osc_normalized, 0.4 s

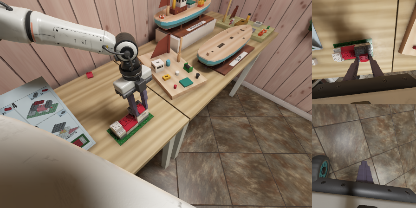R 73 -423 333, 19 -27 -94, -5 -96 26, 0. L 428 238 828, -3 -10 -99, 95 -31 0, 40. Base. Head 25 52. Camera 138 32 1305, 56 26 -79, 42 -91 0

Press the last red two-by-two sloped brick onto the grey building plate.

[0.000, 0.000, 0.000, 0.000, 0.000, 0.000, 1.00, -0.001, 0.002, 0.022, 0.000, 0.000, 0.000, 0.37, 0.000, 0.000, 0.000, 0.000, 0.000]
